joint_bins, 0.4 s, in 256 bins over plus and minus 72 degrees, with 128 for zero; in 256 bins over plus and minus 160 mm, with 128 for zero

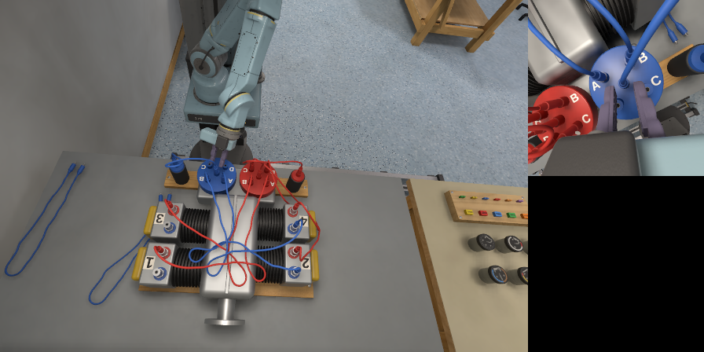R joints -71 29 -62 133 58 2 -18, 499 90 195, 59 -21 -78, -34 -94 0, 21. Torso joints 576. Base. Camera 900 172 883, -47 7 -88, -3 99 10

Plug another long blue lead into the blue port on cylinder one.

95 135 81 125 101 163 130 73 128 128 128 128
